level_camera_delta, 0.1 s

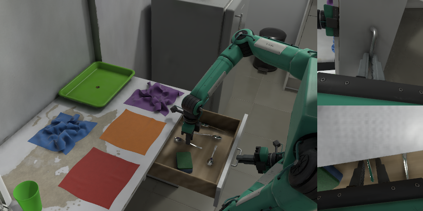R 151 1038 1052, 1 100 0, 41 -1 91, 24. L 357 1025 924, -86 34 38, 31 94 -14, 8. Base. Camera 1692, 0 62 78, 100 -1 0

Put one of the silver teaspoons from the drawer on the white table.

R500512500500500501498 L502501502500501500492 B500500500
